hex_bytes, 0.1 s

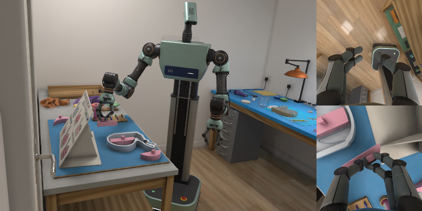R -278 565 1559, -11 96 -25, -99 -13 -5, 0, tips 0 -10 144, 12 16 147, -12 -4 141. L 353 635 1459, 0 100 0, -96 0 29, 30, tips 0 24 146, 12 -23 147, -12 -23 147. Base. Camera 691, 2 29 96, 100 -8 0

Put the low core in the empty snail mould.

8D86FA7F982B7E185FFFF800800800800800800800800800800800800800800800C3E800800800800800800800800800800800800
